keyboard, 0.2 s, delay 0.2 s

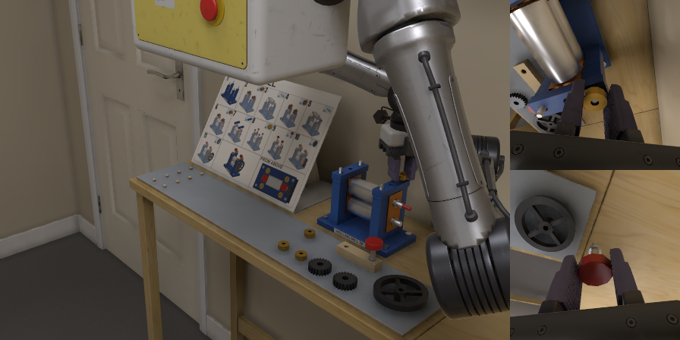R 348 529 873, 0 100 1, 95 0 -32, 34. L 317 509 1158, 0 100 1, 99 0 17, 24. Base. Camera 668, 0 40 92, 100 -1 0

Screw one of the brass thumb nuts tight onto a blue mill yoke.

R> x34 L> q23 z15
